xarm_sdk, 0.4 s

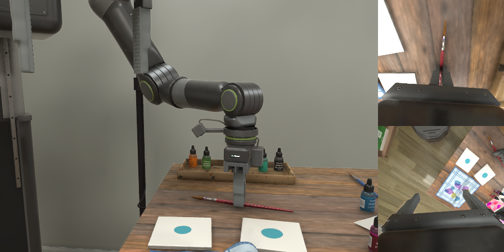R 596 70 281, 0 0 -100, 0 100 0, 110. L 496 394 14, 0 0 -100, -61 79 0, 7. Camera 932 -27 263, -82 55 -15, 56 83 0
right.set_servo_cartesian([595.7, 70.2, 281.4, -179.9, -0.1, 179.9])
right.set_gripper_position(850)
left.set_servo_cartesian([496.0, 393.8, 14.1, -179.9, 0.1, -142.6])
left.set_gripper_position(52)

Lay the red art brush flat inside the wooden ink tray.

right.set_servo_cartesian([595.6, 70.2, 281.5, -179.9, -0.1, 179.9])
left.set_servo_cartesian([491.1, 398.4, 54.8, -179.8, 0.1, -141.6])
left.set_gripper_position(0)
